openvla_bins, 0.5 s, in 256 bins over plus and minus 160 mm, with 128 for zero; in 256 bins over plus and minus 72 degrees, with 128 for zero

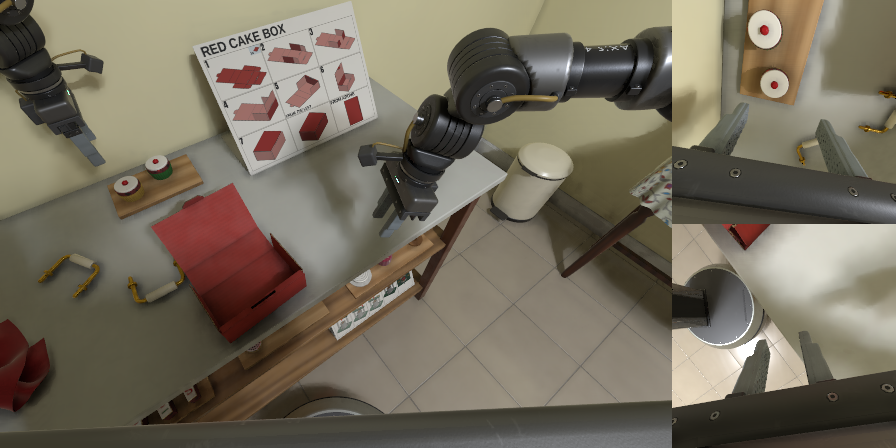R 87 -4 582, -30 61 73, -20 -79 58, 34. L -479 -152 621, 0 58 81, 57 66 -48, 76. Base. Camera 588, 0 -59 -81

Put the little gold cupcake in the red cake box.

128 128 128 128 128 128 79 125 153 182 128 124 122 177 128 128 128
